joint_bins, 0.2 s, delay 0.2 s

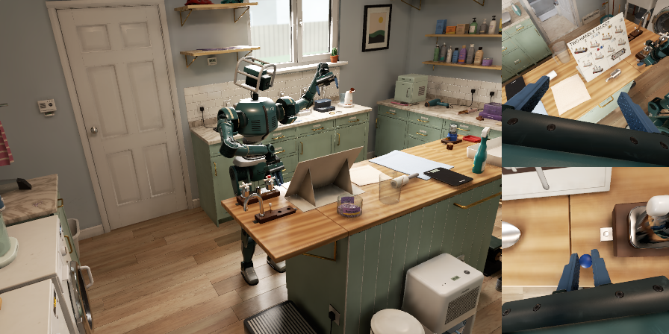R joints 79 25 -113 126 -143 80 105, 362 -51 916, 46 6 -89, 14 -99 0, 20. L joints 99 123 -38 113 138 -93 140, 205 432 1379, 73 -37 -57, -63 -69 -36, 110. Torso joints 479. Base. Camera 1987 -1058 1811, -83 42 -38, 47 88 -6

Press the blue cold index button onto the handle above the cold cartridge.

146 143 143 143 154 134 121 1 127 127 129 127 128 128 129 255 127 128 128 128
